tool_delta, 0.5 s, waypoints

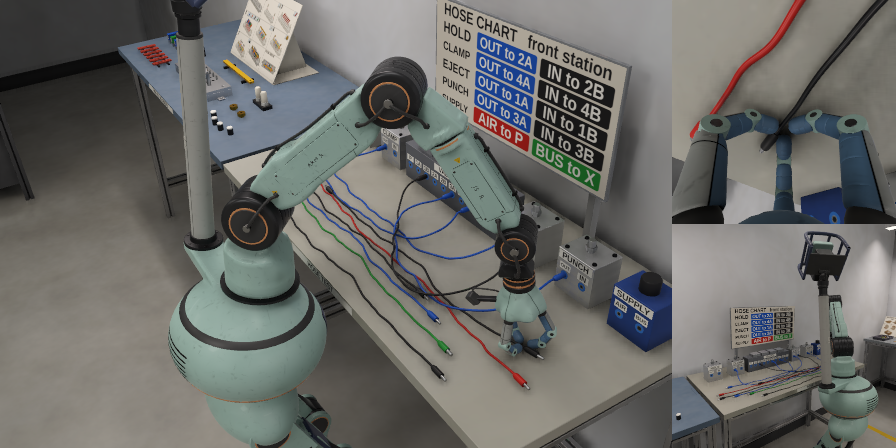R 305 1003 1016, 11 99 -9, 73 -2 68, 15, tips 0 -16 132, 13 7 132, -14 8 133. Base. Camera 1004, -4 56 83, 100 7 0

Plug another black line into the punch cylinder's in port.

R500498501500500500485t500508500i493496501m507496500
